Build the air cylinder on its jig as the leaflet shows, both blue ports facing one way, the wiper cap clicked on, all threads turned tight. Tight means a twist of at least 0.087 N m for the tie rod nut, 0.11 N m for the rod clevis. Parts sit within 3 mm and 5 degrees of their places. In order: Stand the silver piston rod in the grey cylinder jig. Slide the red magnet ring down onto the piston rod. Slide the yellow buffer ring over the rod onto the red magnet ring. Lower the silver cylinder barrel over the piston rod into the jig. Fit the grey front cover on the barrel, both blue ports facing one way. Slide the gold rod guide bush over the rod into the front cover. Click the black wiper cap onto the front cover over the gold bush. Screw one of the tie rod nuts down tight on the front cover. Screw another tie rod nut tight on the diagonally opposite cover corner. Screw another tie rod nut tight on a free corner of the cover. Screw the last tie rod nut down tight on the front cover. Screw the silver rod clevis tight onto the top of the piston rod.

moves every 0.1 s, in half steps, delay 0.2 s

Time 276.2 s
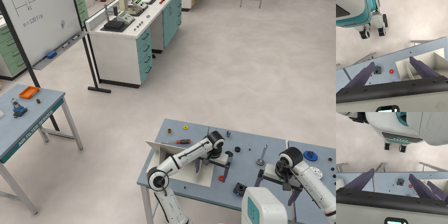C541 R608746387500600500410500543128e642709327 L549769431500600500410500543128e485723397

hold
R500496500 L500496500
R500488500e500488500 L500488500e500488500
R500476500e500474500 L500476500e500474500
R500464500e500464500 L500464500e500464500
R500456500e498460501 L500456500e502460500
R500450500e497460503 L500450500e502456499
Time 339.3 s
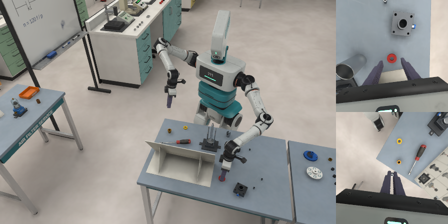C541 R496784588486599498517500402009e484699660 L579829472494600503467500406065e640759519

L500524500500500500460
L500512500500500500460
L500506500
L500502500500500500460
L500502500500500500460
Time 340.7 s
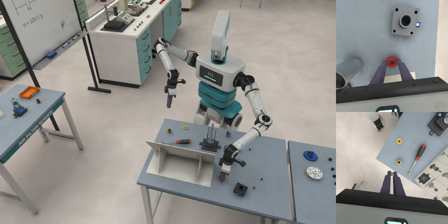C541 R496784588486599498517500402009e484699660 L579835472493600503466500406040e640761519

L544422541500534500500
L555418562500544498500
L547418581500548498500
L528418591502550499500
L501420595502550499500
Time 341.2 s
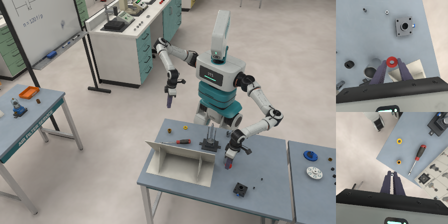C541 R496784588486599498517500402009e484699660 L589814483495600502441498419040e654753521

L478422595502550499500
L461428596503552497500
L453432598502552499500
L448436599502552499500e447474480
L446438600502554499500e439452480
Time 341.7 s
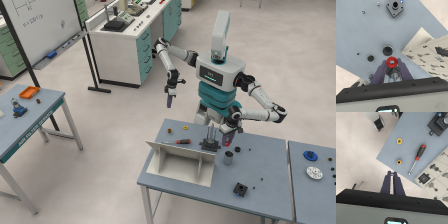C541 R496784588486599498517500402009e484699659 L585793509497600504410499457040e659748521

Re500494500 L449442605502558500500e440438486
L455452607504558501500e446432492
L468468593504552501500e453444497
L481486574504544501500
L490506545504530501500
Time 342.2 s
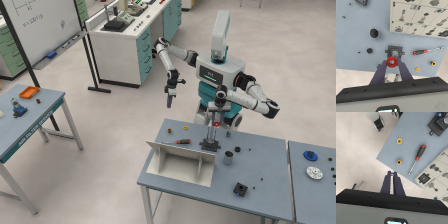C541 R496784588486599498517500402009e484698659 L573778537501600505400500508040e643735517

L496518519504516501500
L499516506502506500500
L500510502500502500500
hold
L498502501
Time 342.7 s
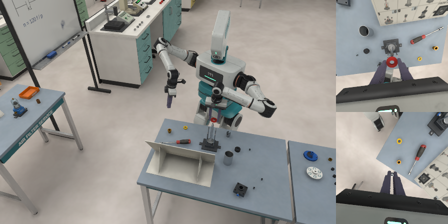C541 R496784588486599498517500402009e484699660 L571780546502600507404500527040e638732517

hold
L500500500
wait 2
L493504484
L488508471
L493516478
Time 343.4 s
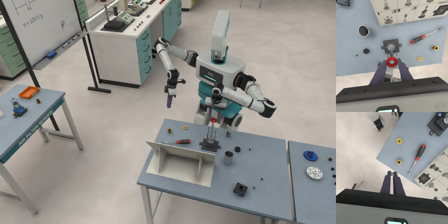C541 R496784588486599498517500402009e484699660 L571780546502600507404500528040e638733517

L498526491
L499530498
L499534498
L500550500
L500568500
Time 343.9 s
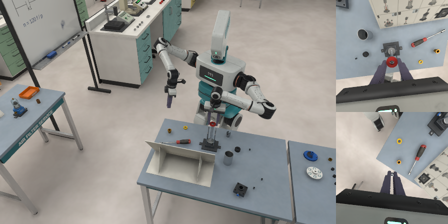C541 R496784588486599498517500402009e484699660 L569786542502600507404500528040e638735517

L500580500
L500584500
L500576500
L500562500
L500534500e504508501
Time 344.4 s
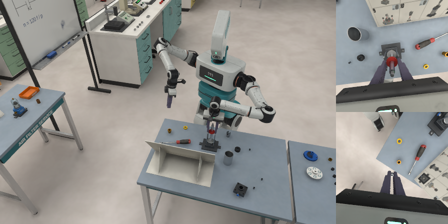C541 R496784588486599498517500402009e484699660 L569805542502600507404500528040e640743517

L500510500e500496500
hold
hold
hold
hold
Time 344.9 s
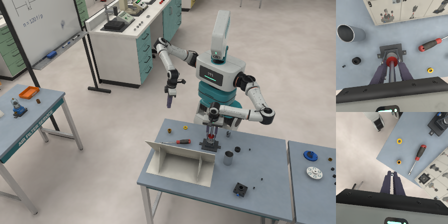C541 R496784588486599498517500402009e484699660 L569813542502600507404500528040e640746517

R488496524500506500500 L500500500500502500516
R472494549500514500500 L500496500
R458490576500522498500 L500482500500500500500
R449486595500526498500 L500464500
R446484602500528500500e490508606 L500434500
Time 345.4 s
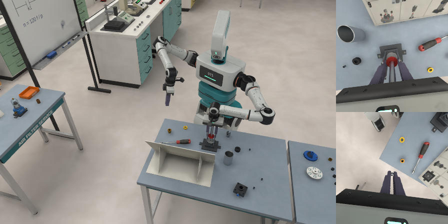C541 R492783596486599499510500401009e483699665 L569812542502600507404500528044e640746517

R443486604502530500500e495518603 L500408500
R443486604504530501500e491544603 L500394500
R443486604504528501500e496552600 L500394502
R443486604502528500500e507548596 L494410509500504500500
R446486600501528502500e511552585 L485434519500508500500
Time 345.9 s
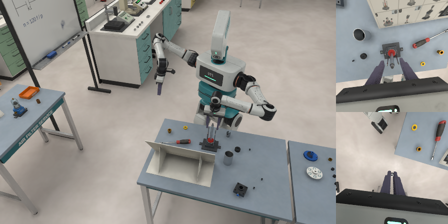C541 R475779627487599502480499402009e479708700 L569787541501600506404499528056e639736517

R457488580503522503500e506554561 L464470541498514500500
R469492556504516501500 L442502563498520500500
R483496529 L429530576498524501500
R494498509502504500500 L426550581498526501500
L428562580498524501500
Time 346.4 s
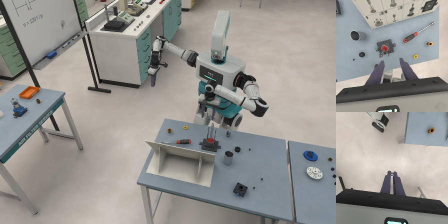C541 R465776645488599505463500407009e481719716 L559780553501600505409499540056e626731517

L429570578499522504500
L431576576499522504500
L434582573497522503500
L439588568497520503500
L444594563499518504500
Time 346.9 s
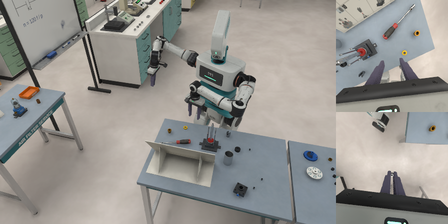C541 R465776646487599506462501407009e481720716 L540798574502600502420500560056e598737524

L456594549499516504500
L468588534499514504500
L482566516500508502500
L495542503
L500524500500502502500
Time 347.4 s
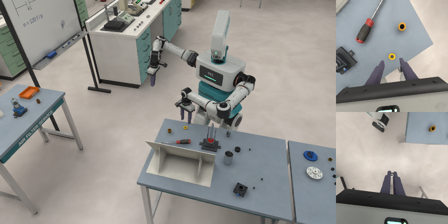C541 R465776646488599506462501407009e481720716 L528822588501600500430500572056e581749535

L500514500
hold
hold
hold
L499526496
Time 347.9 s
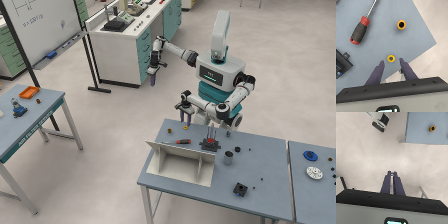C541 R465776646488599506462500407009e481720716 L527827589500600500431500572056e580752536

L499548494
L501546496
L499532498500498500460
L500520500500500500460
L500512500500500500460
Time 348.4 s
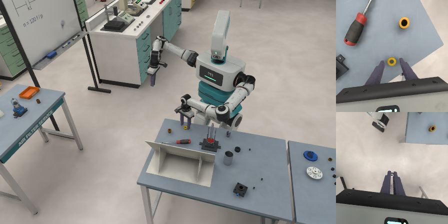C541 R465776646488599506462500407009e481720716 L527836588500600500431500572056e581756537

hold
L500502500500500500460
L500500500500500502469
hold
hold
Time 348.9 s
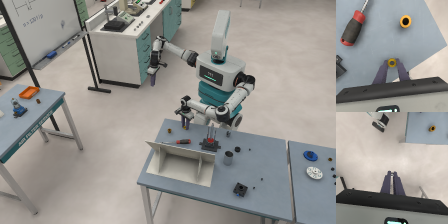C541 R465776646488599506462500407009e481720716 L527838588500600500431500572030e581758537

hold
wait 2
L500476498
L505450495500498500500e505468487
L521424478500490498500e521454472
L542406460500484498500e542448458
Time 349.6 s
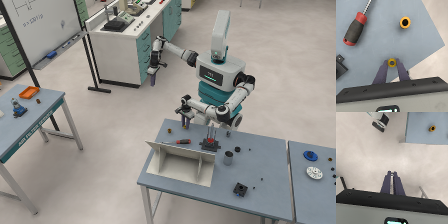C541 R465776646488599506462501407009e481720716 L528833587499600500430500572030e582755535

L555400449502480499500
L561402440500480498500
L566404437500480498500
L568406436500478498500
L571410432500478498500
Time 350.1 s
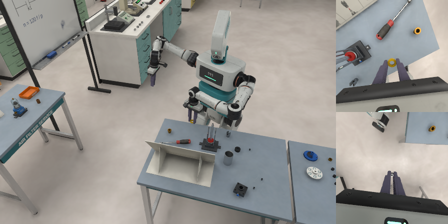C541 R465776646488599506462500407009e481720716 L540809575499600500420499560030e595743525

L571412430499478498500
L574416429499476496500
L574424427501476496500
L569442434500478498500
L558464446500480498500
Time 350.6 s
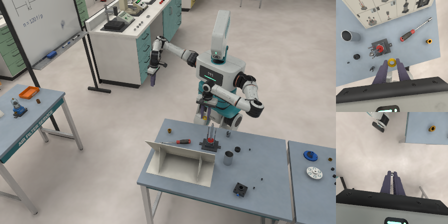C541 R465776646488599505462500407009e481720716 L562782554499600500408499539030e626731517

L535492465499486498500
L512514484
L503518495500498498500
L502510499500498500500
hold
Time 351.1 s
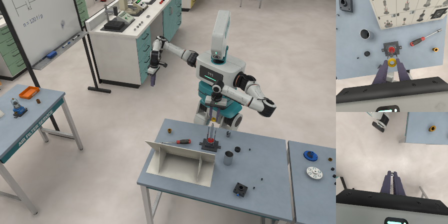C541 R465776646488599506462500407009e481720716 L570780546500600500404500529030e637731517

L500502500
hold
hold
hold
L493504484
L488508473
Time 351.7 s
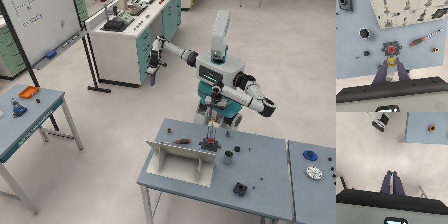C541 R465776646488599506462500407009e481720716 L571781545500600500404500528030e638732517

L490516479e500504500
L496526491e506506499
L500530498e508508500
L500534500
L500550500
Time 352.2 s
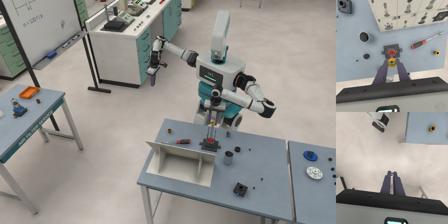C541 R465776646488599506462500407009e481720716 L569785541500600500404500528030e638733517

L500570500
L500582500
L500584500
L500574500
L500560500
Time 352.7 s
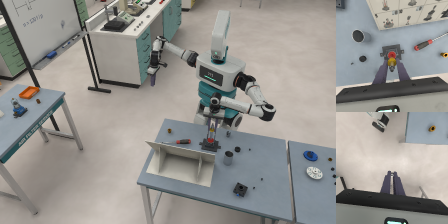C541 R465776646488599506462500407009e481720716 L569803541500600500404500528030e640742517

L500534500
hold
L500500500
hold
L500500500500500500515
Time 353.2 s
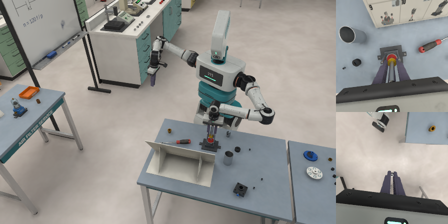C541 R465776646488599506462500407009e481720716 L569814541500600500404500528030e640745517

hold
hold
hold
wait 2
L500496500
L500482500
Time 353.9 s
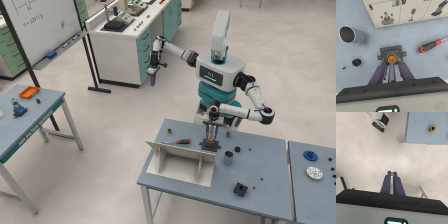C541 R465776646488599506462500407009e481720716 L569814541500600500404500528045e640745517

L500464500
L500434500
L500406500e494458501
L500392500e494448501
L500392498
